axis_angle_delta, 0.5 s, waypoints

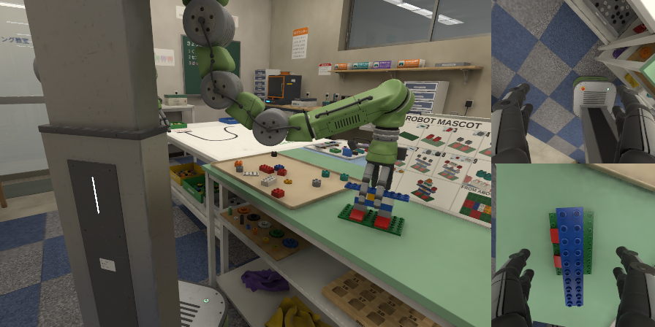R 101 -670 84, 0 0 -100, 93 -37 0, 126, tips 18 -74 147, 18 74 146, -18 74 146, -18 -74 147. L 396 229 157, 0 0 -100, 0 -100 0, 126, tips 18 74 147, 18 -74 147, -18 -74 147, -18 74 147. Base. Camera -630 -495 369, 92 25 -30, 27 -96 1

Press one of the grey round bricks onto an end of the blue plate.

right position: 2.1 3.5 3.8; rotation: 0.15 -0.06 -0.99 0.5; gripper: 10.1; thumb: 0.0 1.6 0.0; index: 0.0 -1.7 0.0; middle: 0.0 -1.5 0.0; ring: 0.0 1.5 0.0
left position: 0.0 0.0 0.0; rotation: -0.82 -0.58 -0.03 0.1
base: 0.0 0.0 0.0
